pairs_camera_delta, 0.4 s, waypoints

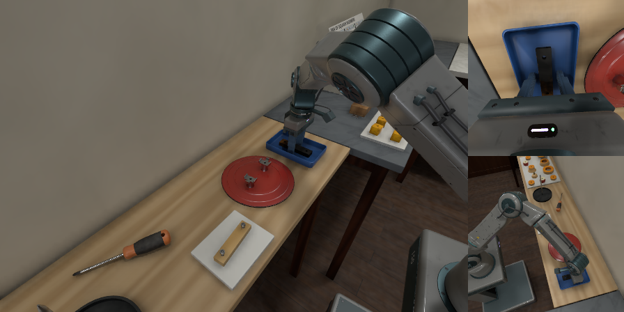R 201 -33 808, 2 78 63, -64 49 -59, 44. Base. Camera 507, -2 -78 -63

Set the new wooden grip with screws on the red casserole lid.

position x=-24 y=-14 z=-65 rotation rx=-0.2 ry=-10.4 rz=-8.4 | base forward=+0 left=+0 turn_left=+0.0
